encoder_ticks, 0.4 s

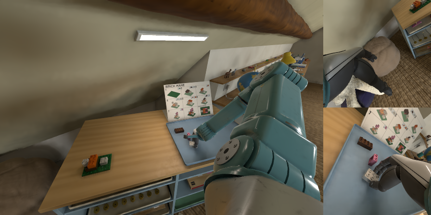R joints 37 111 -82 124 19 -49 133, 266 -587 27, 0 0 -100, 38 -92 0, 25, tips 15 27 124, 24 67 125, 7 68 125. L joints -2 64 34 123 76 -81 2, 431 419 193, 0 0 -100, -96 29 0, 96, tips 15 12 123, 21 -106 124, 4 -106 125. Torso joints 209. Base. Head -55 30. Camera 162 -74 566, 49 -71 -51, -82 -57 0
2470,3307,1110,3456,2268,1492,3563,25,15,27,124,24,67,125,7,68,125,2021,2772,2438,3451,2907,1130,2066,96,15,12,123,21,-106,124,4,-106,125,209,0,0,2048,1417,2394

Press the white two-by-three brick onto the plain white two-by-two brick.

2470,3376,1161,3504,2340,1499,3509,11,18,58,112,22,51,120,6,52,119,2021,2772,2438,3451,2907,1130,2066,96,15,12,123,21,-106,124,4,-106,125,209,0,0,2048,1417,2394
